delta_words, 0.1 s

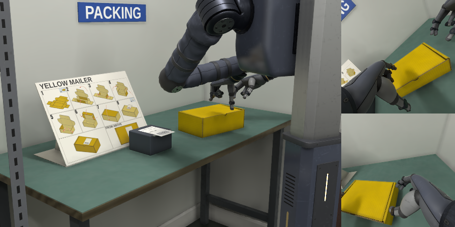R 316 353 1832, -56 70 -45, -56 8 82, 57, tips 14 11 124, 24 83 126, 7 83 125, -10 41 66, -21 39 60. L 209 347 1639, -10 99 11, 65 15 -75, 72, tips 15 13 123, 15 -106 124, 6 -44 74, -10 -40 67, -21 -39 60. Base. Camera 486, 0 23 97, 100 0 0

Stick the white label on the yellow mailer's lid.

R left 2 away 2 tipaway 3 ccw 5 close 20t501512500i500488500m500488500r500500500l500501500 L left 12 down 3 near 12 tipaway 2 tipleft 1 close 24t500482502i500518502m500500500r500500500l500500500
